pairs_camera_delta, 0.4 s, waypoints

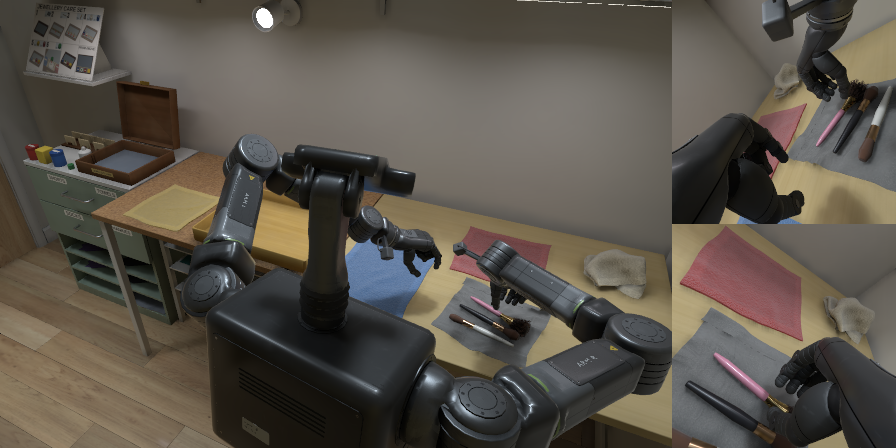R 407 192 1149, 3 83 55, 69 -42 59, 23, tips 15 30 124, 21 67 125, 4 68 125, -12 68 122, -27 71 110. L 233 115 1191, 34 76 56, -92 39 4, 21, tips 15 -21 124, 15 -72 126, 6 -44 75, -10 -40 66, -21 -39 60. Base. Camera 1602, -1 -84 -54

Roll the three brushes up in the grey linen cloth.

R: position x=+10 y=+3 z=+32 rotation rx=+1.5 ry=+6.7 rz=+2.4 grip=+4 thumb thumb_x=+0 thumb_y=-4 thumb_z=+1 index index_x=+0 index_y=+1 index_z=+1 middle middle_x=+0 middle_y=+0 middle_z=+1 ring ring_x=+0 ring_y=+0 ring_z=+0 little little_x=+0 little_y=+0 little_z=+0 | L: position x=+0 y=+0 z=+0 thumb thumb_x=+0 thumb_y=+0 thumb_z=+0 index index_x=+0 index_y=+1 index_z=+0 middle middle_x=+0 middle_y=+0 middle_z=-1 ring ring_x=+0 ring_y=+1 ring_z=+0 little little_x=+0 little_y=+0 little_z=+0 | base forward=+0 left=+0 turn_left=+0.0
